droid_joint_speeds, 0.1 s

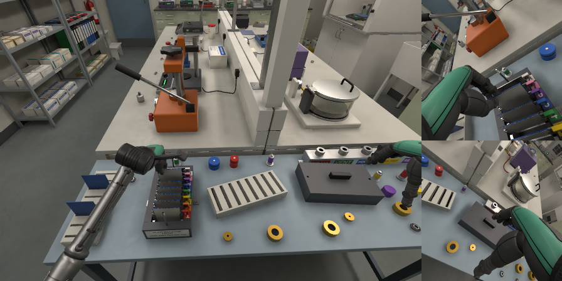R joints 43 115 -60 127 80 -34 27, 360 -425 276, 0 1 -100, 100 0 0, 96, tips 15 -12 123, 21 106 124, 4 106 125, -13 107 122, -28 104 102. L joints 15 15 -22 103 0 -73 31, 522 141 144, 10 -2 -99, -99 -8 -10, 0, tips 14 -41 124, 24 -52 125, 6 -53 125, -10 -43 56, -22 -42 51. Torso joints 441. Base. Head -2 41. Camera 85 -3 648, 75 -3 -66, -4 -100 0

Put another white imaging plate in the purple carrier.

[0.00, 0.00, 0.00, 0.00, 0.00, 0.00, 0.00, 0.00, 0.000, 0.000, 0.000, 0.000, 0.000, 0.000, 0.000, 0.000, 0.000, 0.000, 0.000, 0.000, 0.000, 0.000, 0.000, -0.09, -0.01, -0.02, -0.19, -0.06, 0.26, 0.04, 1.00, 0.000, 0.000, 0.000, 0.000, 0.000, 0.000, 0.000, 0.000, 0.000, 0.000, 0.000, 0.000, 0.000, 0.000, 0.000, 0.000, 0.000, 0.000, 0.00, 0.00, 0.00]
